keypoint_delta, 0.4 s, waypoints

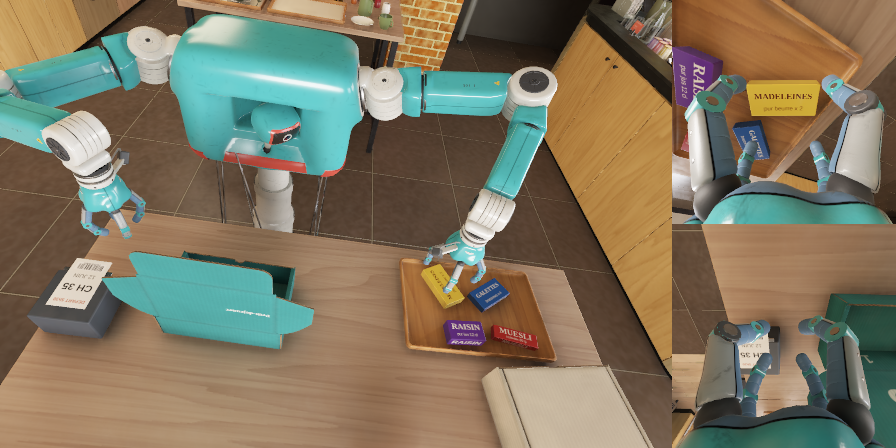R -370 610 485, -1 100 1, 66 1 -75, 46, tips 0 -29 123, 30 0 123, 0 30 123, -29 0 123. L 370 691 490, -1 100 0, -93 -1 35, 103, tips 0 58 123, 58 0 123, 0 -58 124, -58 0 123. Base. Camera 1636, 10 75 66, 99 -13 0

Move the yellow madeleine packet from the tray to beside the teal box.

R500500500503500497497500503t500500500i500500500m500500500r501500500 L507506503492501492507501507t500501500i501500500m500499500r499500500 B500500500
